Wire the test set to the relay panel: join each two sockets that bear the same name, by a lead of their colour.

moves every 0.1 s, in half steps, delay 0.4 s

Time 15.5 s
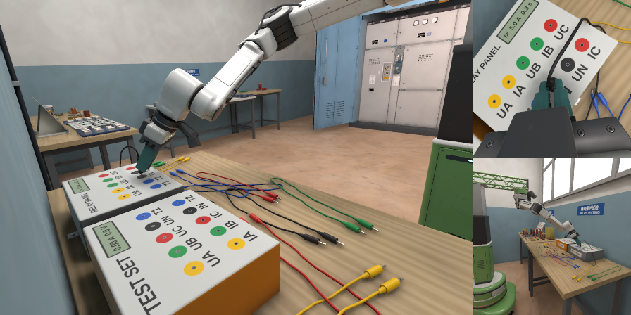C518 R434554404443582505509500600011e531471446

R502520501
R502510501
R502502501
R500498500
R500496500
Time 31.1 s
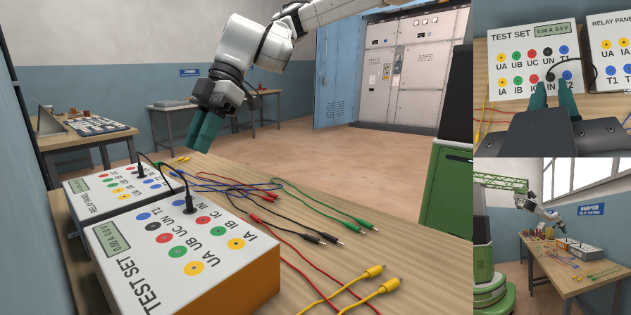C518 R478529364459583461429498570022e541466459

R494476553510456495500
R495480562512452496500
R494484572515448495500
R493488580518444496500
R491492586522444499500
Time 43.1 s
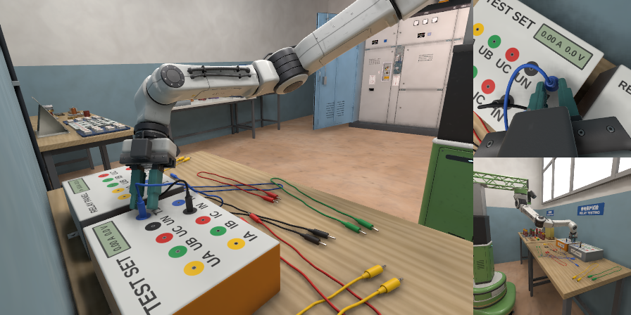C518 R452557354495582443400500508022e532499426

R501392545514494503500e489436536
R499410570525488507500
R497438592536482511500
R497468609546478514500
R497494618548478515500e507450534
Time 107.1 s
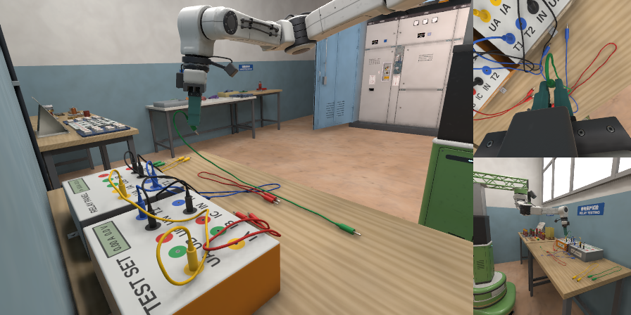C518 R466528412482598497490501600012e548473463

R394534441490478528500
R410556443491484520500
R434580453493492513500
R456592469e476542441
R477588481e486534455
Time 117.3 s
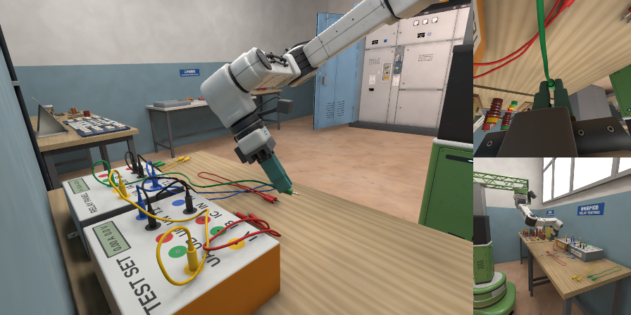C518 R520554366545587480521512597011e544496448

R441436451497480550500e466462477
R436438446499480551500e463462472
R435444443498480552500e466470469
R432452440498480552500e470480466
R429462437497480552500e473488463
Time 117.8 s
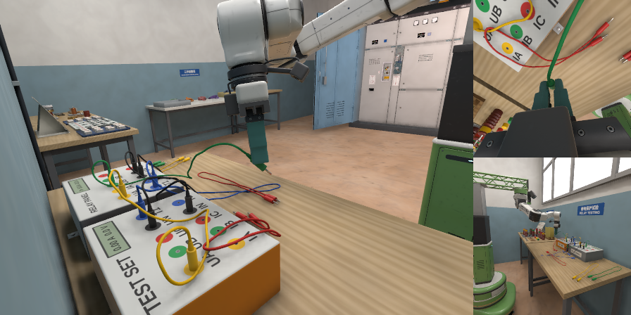C518 R506536355505598483497517598011e536486445

R428480434497482550500
R430504435497482550500
R437542444499484546500
R451578457499486538500e512562472
R471598473500490523500e518562479
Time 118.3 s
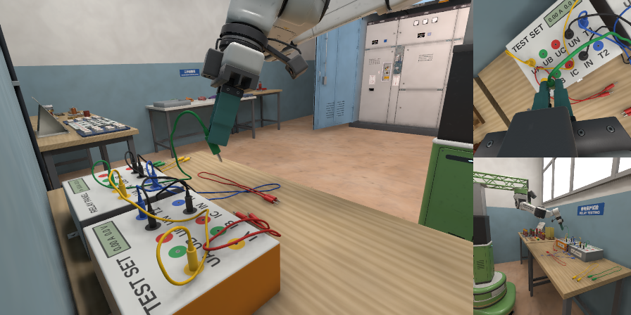C518 R488523339464591479471511595011e527479436

R486600485499496510500e522558485
R496586494e521550488
R500566500500500500500e517536493
R501536503
hold
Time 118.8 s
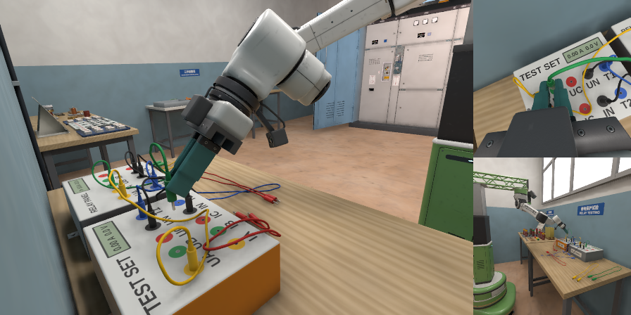C518 R475539327440575472458500591011e527490427

hold
hold
R502508501
R502514501
R502514501
R500510500
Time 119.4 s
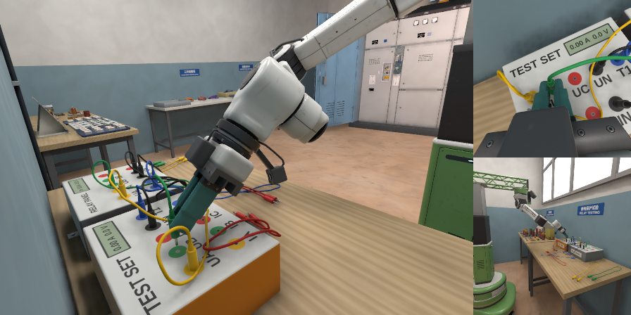C518 R475550327440575472458500591011e530497425

R498510499
R500510500
R500508500
hold
hold
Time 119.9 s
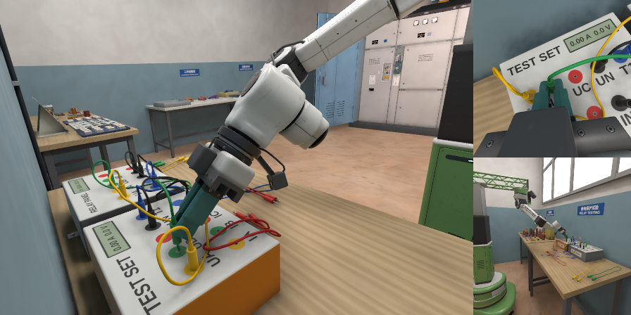C518 R475553327440575472458500591011e531499425

R501514503
R501524503
R501532503
R501534503e502508494
R501534503
R501524503
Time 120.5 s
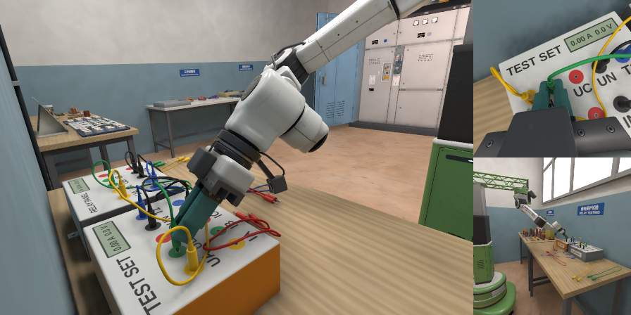C518 R475554327439574471458501591011e532500425

R501514503
R501504503
R501500503
R499498502
hold
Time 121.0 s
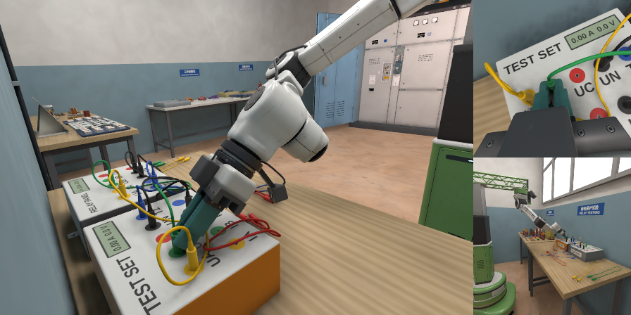C518 R475557327438573470458501591011e533502425

hold
hold
R501500503500500500511
hold
hold
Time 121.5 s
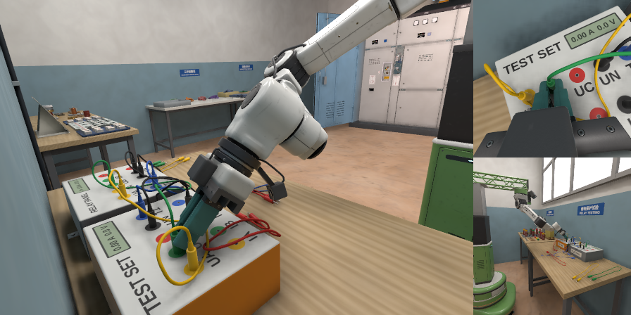C518 R475557327440575472458501591011e532501424

hold
hold
R501500498
hold
hold
hold
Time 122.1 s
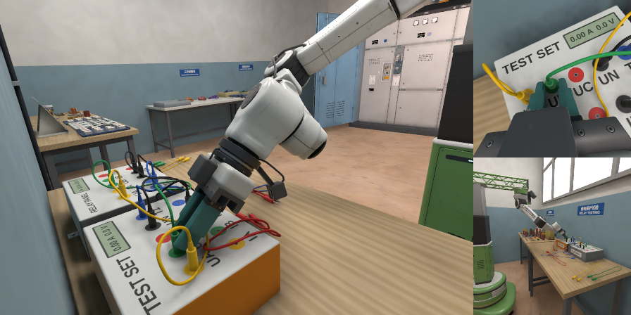C518 R475557327440575472458501591022e532501425

R513470507
R525436513e492472523
R521404512e481452523
R510384508e474438519
R506372508e473430516
R504372512500498500500e476426519
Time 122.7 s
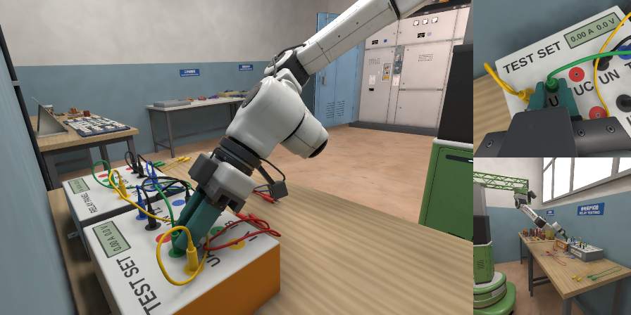C518 R476555327440575472458501591022e532501425

R505380515503482499500e484418533
R505392515503464497500e495408549
R507414515501452496500e509410558
R508436513502444494500
R508452513504442495500
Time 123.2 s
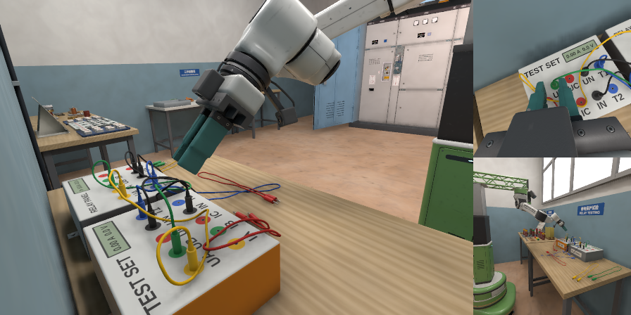C518 R479525330440574471457501591022e527485431

R509460518506442496500
R510466527508440494500
R508470532508440494500
R508478539510442497500
R508488543511444498500
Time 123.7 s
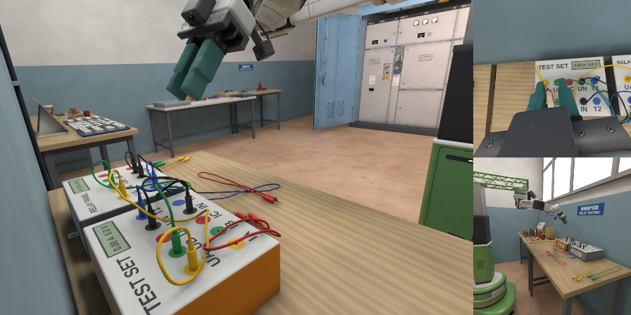C518 R481504334459577452424500565022e529462445

R508498549514442496500
R507504553514442496500
R506510555515442499500
R505514557518442504500e491498488
R503518558519442507500
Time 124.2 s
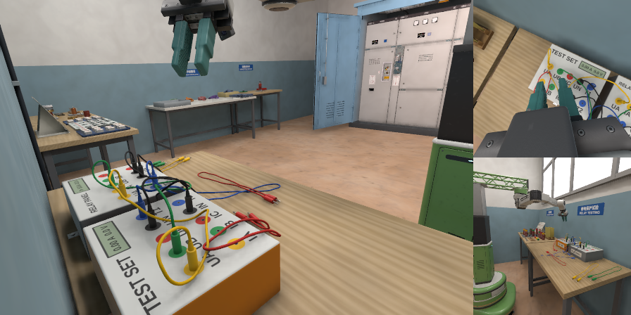C518 R483497343490583445402499518022e532445450

R502520560521444507500
R499524563522446510500
R496526564521446514500e496492494
R496528564521448518500e500490500
R494530564522448521500e507492509
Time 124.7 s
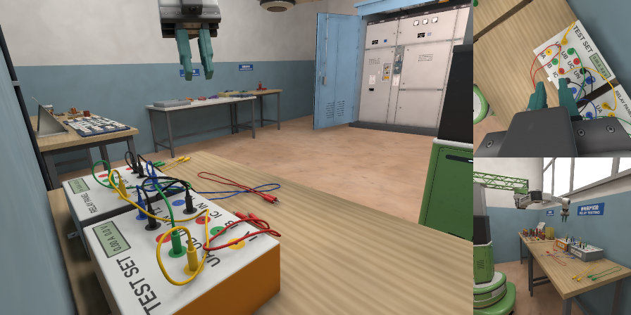C518 R484500358515590459406500466022e531446448

R493534563521450524500e512496515
R491536562520452528500e519496524
R489540560518454532500e527504533
R488540559517456536500e532508537
R486544557514460539500e540516544
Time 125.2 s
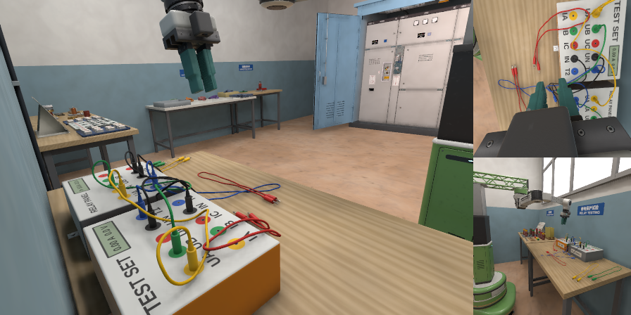C518 R484507374516598486434500425022e531445448

R485546554513462543514
R485550550509464546500
R482552545509466548500
R482554538505470551500
R480556531502474554500
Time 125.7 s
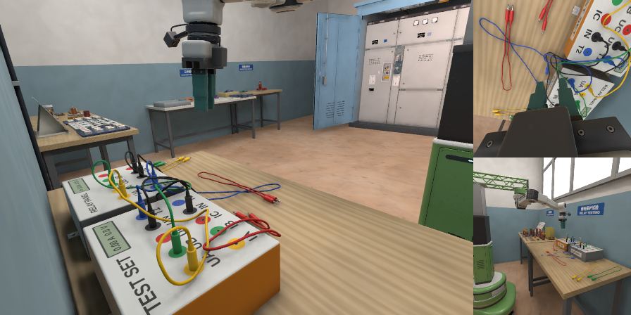C518 R480518390488599504469500405022e538446457

R480560527500478555500
R479564522498482554500
R480582521496488547500
R479602518495492538500
R480612514498494523500
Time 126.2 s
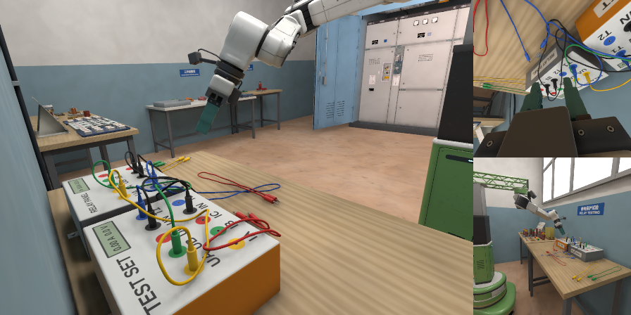C518 R476532402446584500499500400036e555463470

R481612510e535596455
R485594505e517572457
R489572502e510552465
R495538502e504526482
Re502508494
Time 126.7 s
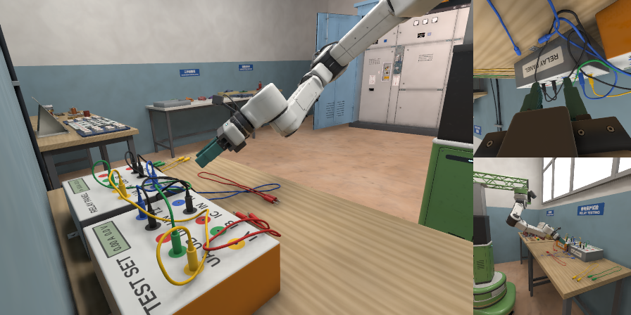C518 R471555406420559491511499401036e576498468

R499500502
hold
hold
hold
R487506500498512493492
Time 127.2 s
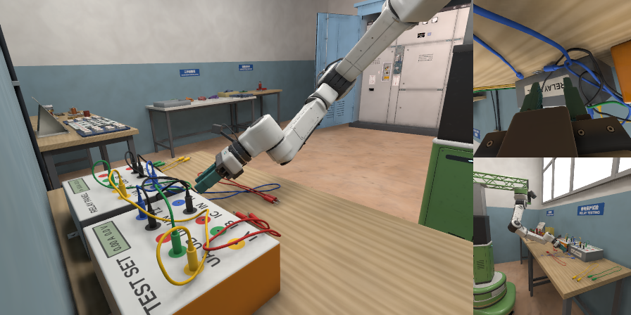C518 R468571407419559491511499401036e579510461

R477512498499524485500
R472516494500528481500
R474516495500528481500
R474516495498528482500
R476516496500526483500
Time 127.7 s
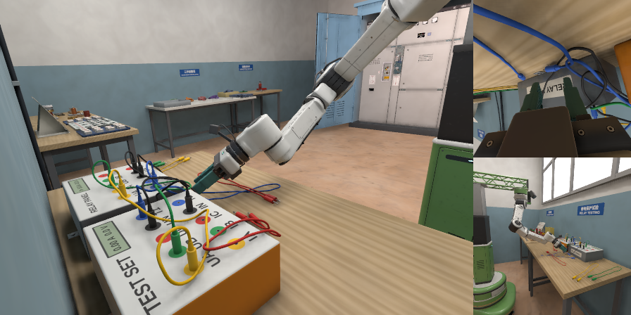C518 R466572407421561495505498400036e577510460

R480520497500518489500
R483524500
R489520502
R496512501
R501506498
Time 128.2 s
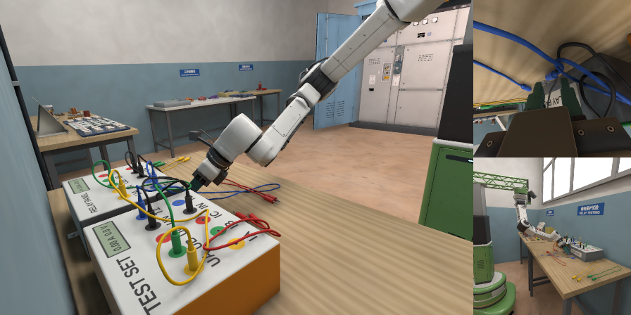C518 R460576406432572511482499402028e562509452

R500502500
hold
hold
hold
R500500500501500498472
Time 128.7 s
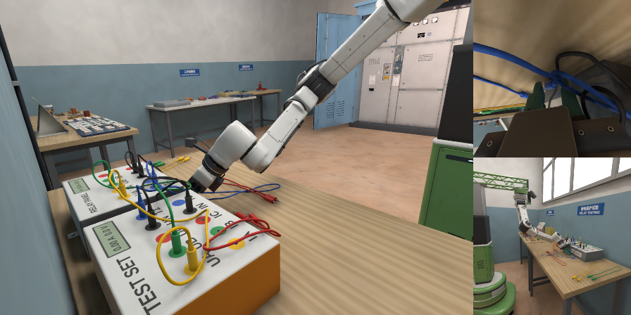C518 R458580406434574513479499402028e559511448

hold
hold
hold
hold
hold
hold
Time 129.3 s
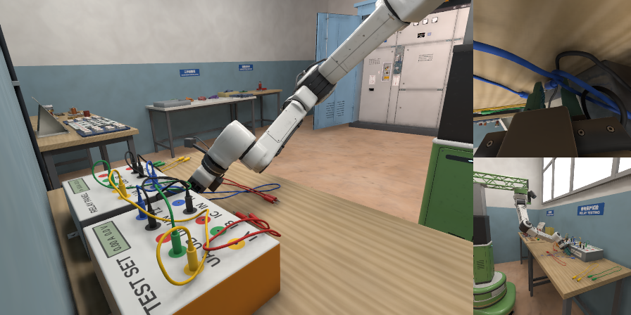C518 R457580406434574514479499402024e559511448

hold
hold
hold
R502464501
R502428501
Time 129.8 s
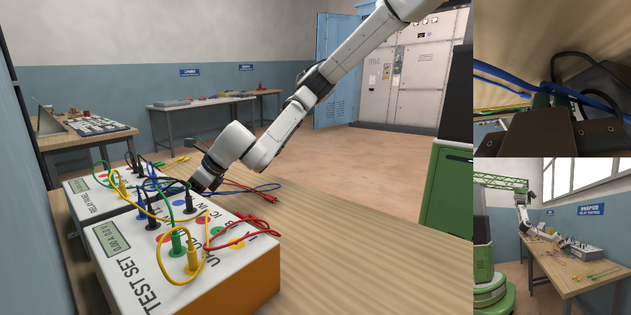C518 R457580406434574514479499402012e559511448

R500396500
R498380499
R498372499498502499500
R498376499494506498500
R500402500482520490500
R501430498470534483500
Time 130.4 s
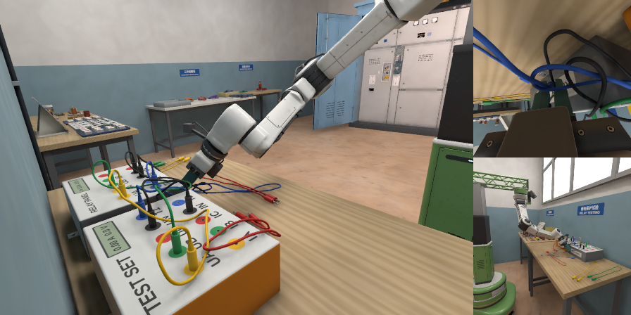C518 R458568406434574513479499402012e558505453

R501448496464540481500
R501456496465542479500
R501458496463542478500
R501458496463542478500
R498458493464540481500
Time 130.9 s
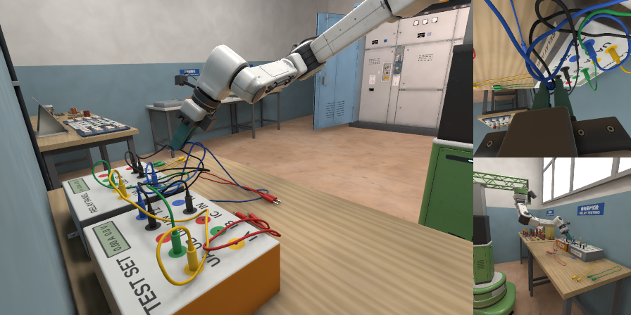C518 R457540406441580512466489407012e553492458

R493460491464540481500
R482468490463540478500
R472478488463542478500
R466488484464542481500
R462494482464540481500
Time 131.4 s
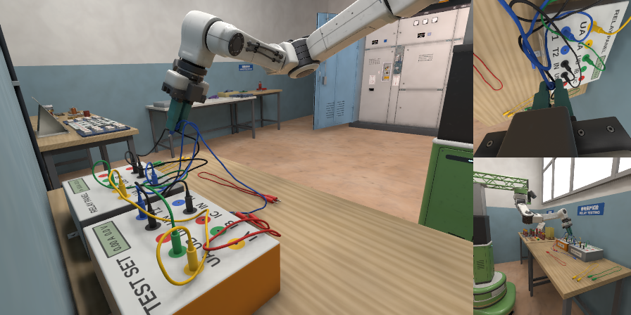C518 R458529405460592502431472434012e548491455

R460498482464540481500
R460502482464542481500
R466512484464542481500
R473524486462540480500
R482536490462540480500
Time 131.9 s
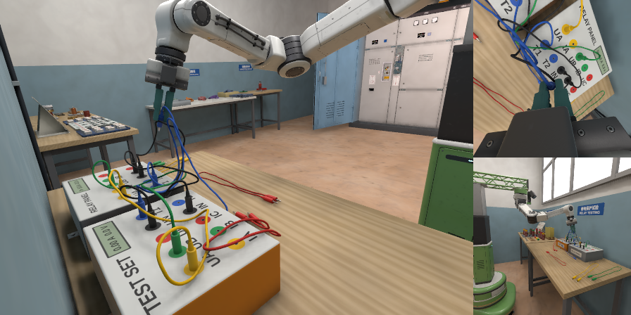C518 R450523401475595483407472475012e540490447

R488548492466540482500
R493572495475530487500e512536485
R495592496486516493500e510534482
R496588499494506498500e507530481
R498566499e503522484
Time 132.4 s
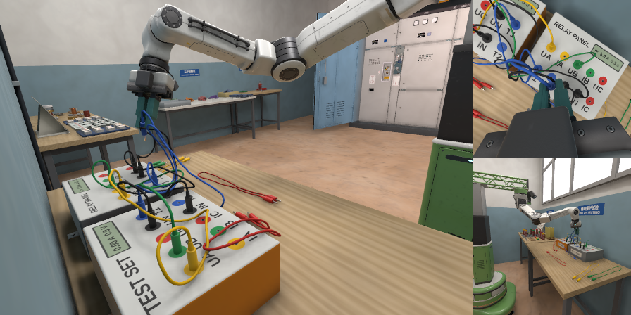C518 R442528397482589459402489519012e535493439

R500536500
hold
R502500501500500500500
hold
hold
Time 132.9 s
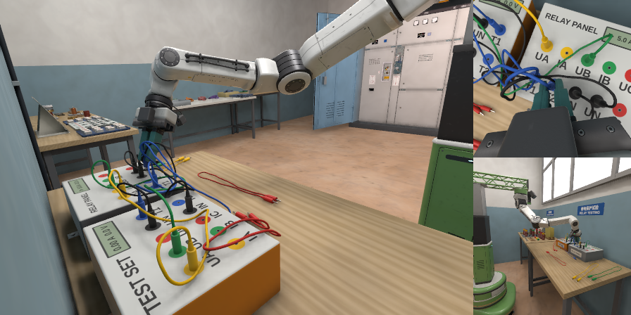C518 R441549396481585450406499534012e537501434

hold
R498506499
R497514501
R498514499
R500510500
R500510500
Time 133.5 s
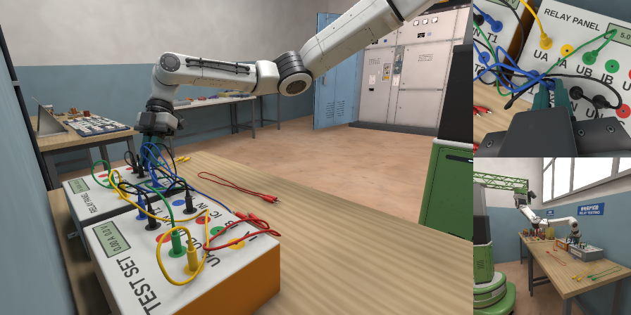C518 R441550396481585450406499534012e537501434

R500510500
hold
R502502501
hold
hold
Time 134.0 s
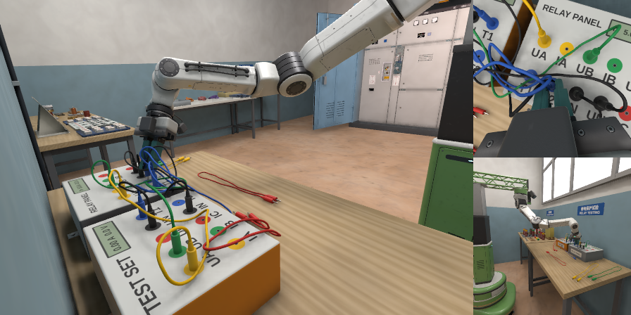C518 R440553396481585450406499534012e537502433

R500510500
R502520501
R501528503
R501530503
R501528503
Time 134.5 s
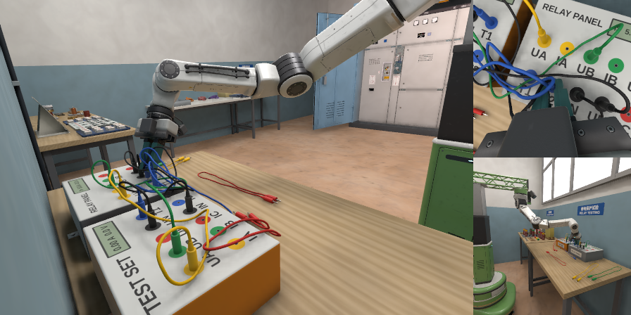C518 R440554396481584450406499534012e537502433

R501520503
R502512501
R502502501
R502498501
R502496501
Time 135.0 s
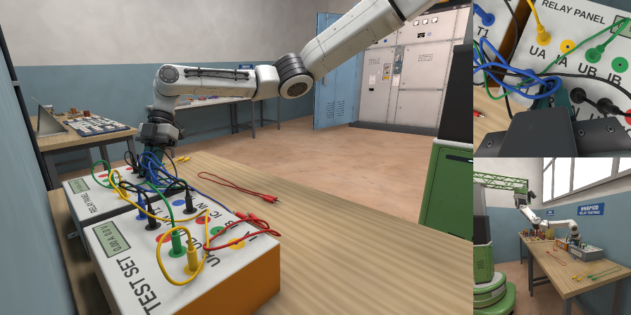C518 R440557396481584449406499533012e537503432

hold
hold
hold
R501498503501500498510
hold
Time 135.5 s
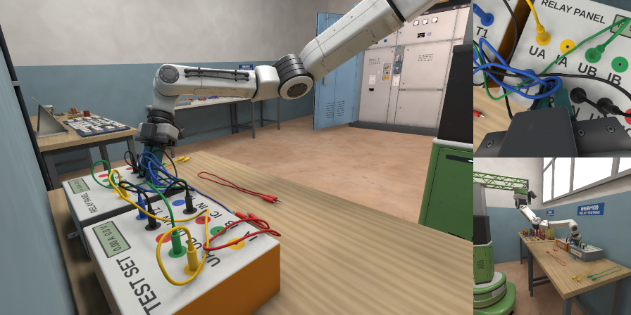C518 R440557396481584450406499534012e537503432

hold
R502500501
hold
hold
hold
R504468512
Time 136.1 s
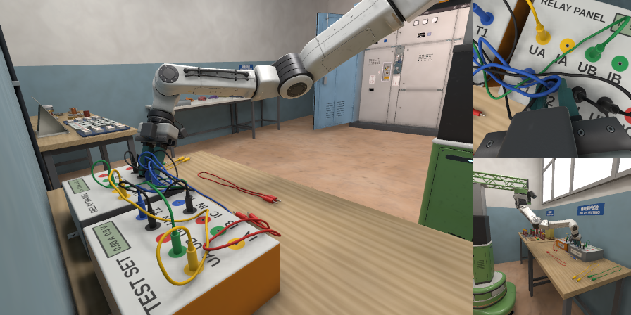C518 R440557396481585450406499534022e537503432

R507436522e510484533
R509404522e507472541
R510390514504496501500e500464536
R510392514516486508500e495458532
R512408519529474514500
R517432523538466520500
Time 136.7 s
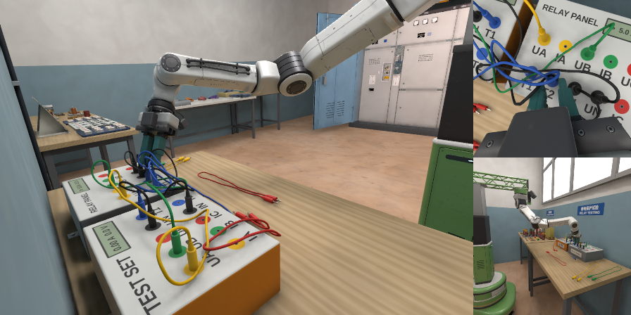C518 R441548399481585451406499534022e538501435

R524456528539464520500
R531486532539464520500
R536514536539464520500
R533534533539464520500e543516534
R528544529541466521500
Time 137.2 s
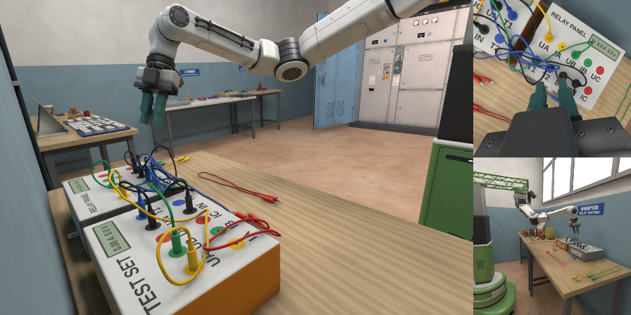C518 R445525404479592467402482513022e538492444

R522548527541466521500
R519550524539464520514
R515552522539464520500
R515552518539466520500
R511552517539466520500
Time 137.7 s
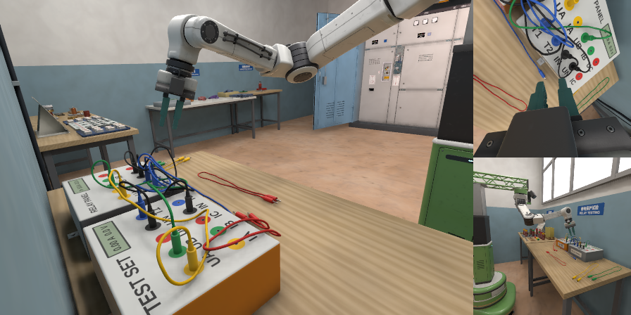C518 R453531412467594493410467472022e547494452

R509552516541464521500
R505554515541464521500
R504552512539466522500
R502552513539466522500
R498552512539464520500
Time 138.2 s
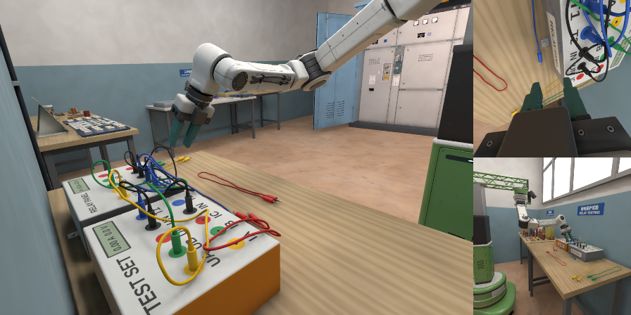C518 R457544418449585513432469433036e557501456

R492556512538466520500
R488560511534470518500
R484560509523480512500
R480550508511490506500
R486530504503496503500
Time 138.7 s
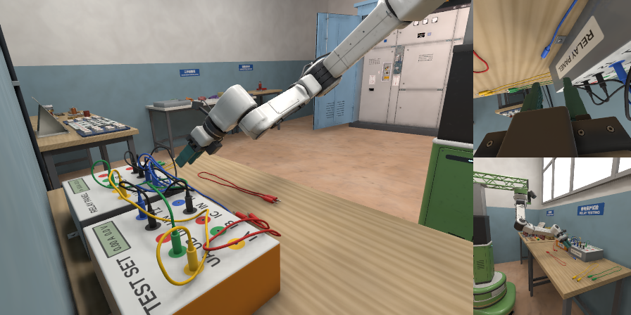C518 R457559421429567521463489408036e566506458

hold
hold
hold
hold
hold
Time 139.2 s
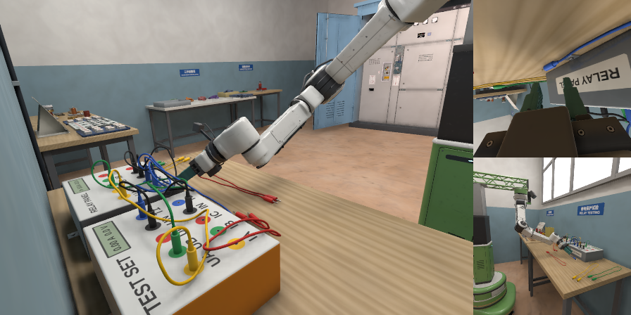C518 R453571423421558520475500403036e567511454

hold
R498498499
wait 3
R485512505
R471524509
R464530511
R464530511501500503500
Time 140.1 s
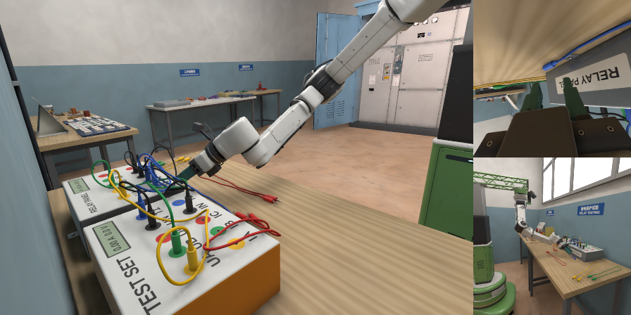C518 R453571423421558520475500403036e567511454

R471528509
R479526505
R488516504
R495510502
hold
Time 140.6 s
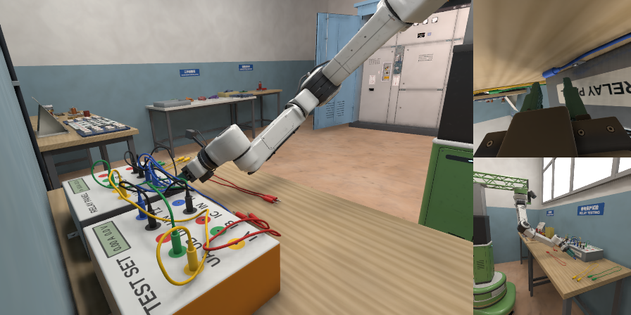C518 R446576425420557521475500403036e562513449

R500502500
R500500500500500500464
hold
hold
hold
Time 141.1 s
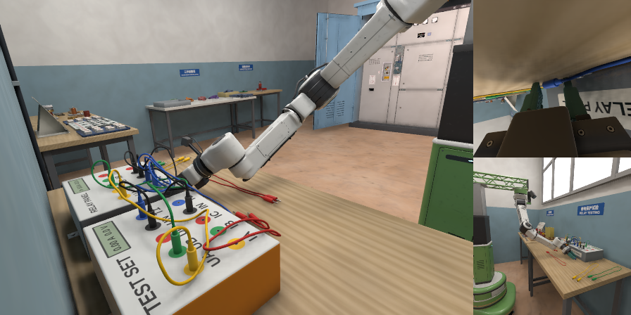C518 R443581426420557521475500403036e560514445

hold
hold
hold
hold
hold
